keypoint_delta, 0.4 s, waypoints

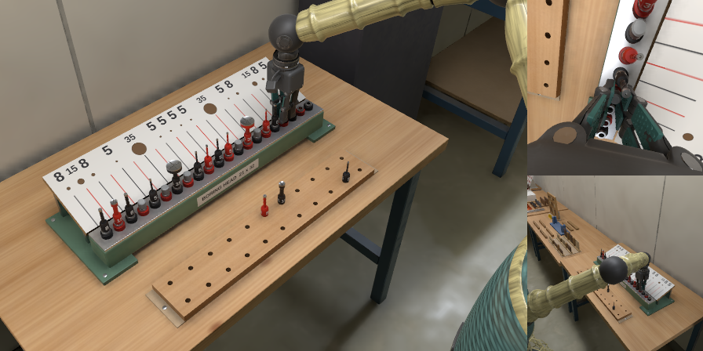R 55 928 1172, 0 100 0, -70 0 72, 13. Base. Camera 1043, 0 70 71, 100 0 0

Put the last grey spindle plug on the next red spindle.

R500498500513499487489499512 B500500500
